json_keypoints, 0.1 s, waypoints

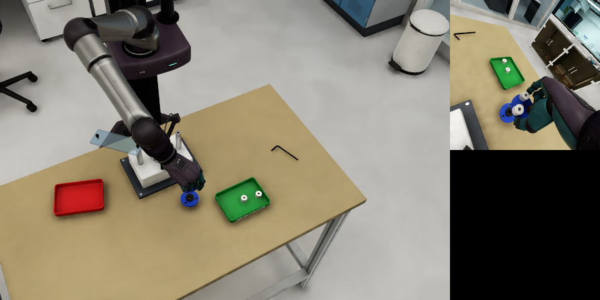R 676 -60 115, -4 5 -100, 79 62 0, 35, tips 15 12 124, 15 79 125, 6 45 63, -10 43 56, -22 42 51. Base. Camera 1347 -325 1255, -52 29 -80, 43 90 5
{"arm": {"points": [681.4, -65.8, 234.4, 654.5, -76.5, 114.8, 697.6, -42.7, 114.6], "thumb": [15.2, 12.3, 124.3], "index": [14.7, 78.9, 125.3], "middle": [6.4, 45.3, 63.0], "ring": [-10.5, 43.0, 55.9], "little": [-21.9, 41.7, 51.3]}, "base": [0.0, 0.0, 0.000]}

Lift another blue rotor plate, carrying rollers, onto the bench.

{"arm": {"points": [679.8, -65.0, 200.9, 659.0, -71.0, 81.2, 690.0, -46.7, 81.1], "thumb": [16.3, 32.4, 121.5], "index": [17.3, 59.5, 121.7], "middle": [6.4, 44.5, 62.6], "ring": [-10.2, 42.5, 56.0], "little": [-21.3, 41.2, 51.7]}, "base": [0.0, 0.1, 0.001]}
